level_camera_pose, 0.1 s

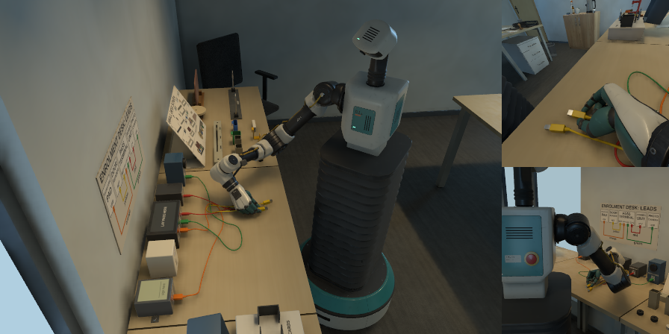R 16 1035 1166, 63 76 14, 20 2 -98, 3, tips 16 34 124, 16 60 124, 7 44 72, -10 40 63, -21 39 57. Base. Camera 1048, -1 58 82, 100 1 0
R504759542563576514520502402003t500500500i500500500m500500500r500500500l500500500 B500500500

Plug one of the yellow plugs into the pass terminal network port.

R504759542563576515520503402000t499502499i500498500m500500497r500500498l500500498
